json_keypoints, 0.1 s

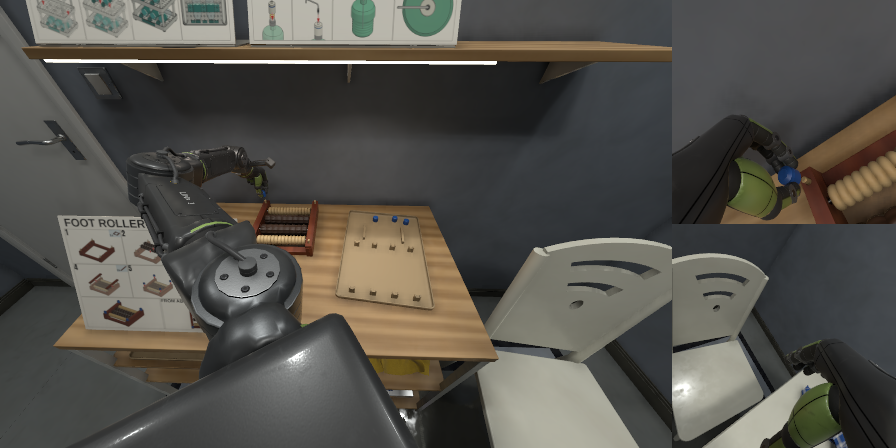R 453 -187 382, 0 0 -100, 100 0 0, 96, tips 15 -12 123, 21 106 124, 4 106 125, -13 107 122, -28 104 102. L 148 855 106, 0 0 -100, -49 -87 -1, 13, tips 15 -32 124, 24 -58 126, 6 -61 125, -10 -42 56, -22 -42 51. Base. Head 62 42. Camera 59 76 601, 35 65 -67, 88 -47 0
{"right": {"points": [453.7, -187.1, 501.6, 395.5, -187.1, 381.7, 511.5, -187.2, 381.4], "thumb": [14.9, -12.0, 123.1], "index": [21.1, 105.6, 124.2], "middle": [3.9, 106.3, 125.3], "ring": [-12.6, 106.7, 121.6], "little": [-28.2, 104.3, 102.2]}, "left": {"points": [148.0, 854.9, 225.8, 140.4, 840.9, 105.7, 156.5, 869.8, 105.9], "thumb": [14.7, -31.7, 124.1], "index": [24.3, -58.4, 125.7], "middle": [6.3, -61.3, 125.3], "ring": [-10.0, -42.3, 55.8], "little": [-22.0, -42.2, 50.9]}, "base": [0.0, 0.0, 0.000], "head": [1.083, 0.735]}

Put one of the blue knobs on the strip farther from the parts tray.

{"right": {"points": [453.6, -186.9, 501.7, 395.3, -186.9, 381.8, 511.3, -187.0, 381.6]}, "left": {"points": [150.0, 853.6, 216.4, 145.5, 845.2, 96.3, 155.5, 863.1, 96.4], "thumb": [16.9, -44.2, 120.5], "index": [22.1, -50.8, 122.9], "middle": [6.0, -55.5, 123.1], "ring": [-10.5, -41.8, 56.4], "little": [-21.7, -42.2, 50.7]}}
